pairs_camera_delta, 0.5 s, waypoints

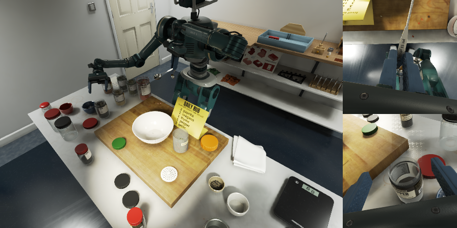R -461 -149 1159, 15 90 -41, -99 13 -7, 89. L 13 -263 1025, -14 80 58, -55 -55 63, 10. Base. Camera 809, -4 -74 -67

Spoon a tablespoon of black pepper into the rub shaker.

R: position x=+1 y=+0 z=+0 rotation rx=+0.0 ry=+0.0 rz=+0.1 | L: position x=+1 y=+0 z=+0 grip=-10 | base forward=+9 left=-19 turn_left=+3.7
